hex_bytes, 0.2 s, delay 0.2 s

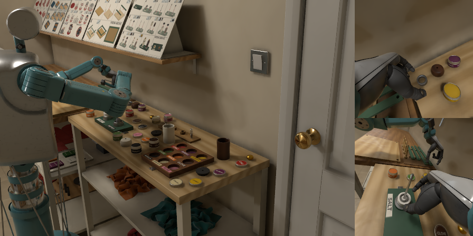R -364 575 1792, -39 92 -2, -5 0 100, 28, tips 15 18 125, 15 76 125, 6 45 65. L -344 572 2080, 21 92 -33, -83 -1 -55, 41, tips 15 -9 124, 15 -85 125, 6 -44 74. Base. Camera 656, -1 34 94, 100 4 0

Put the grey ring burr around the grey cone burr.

6586EA6F47637F8985A338008008008008008008007EA8277FA7CA7FB80080080092B800800800800800800800800800800800800
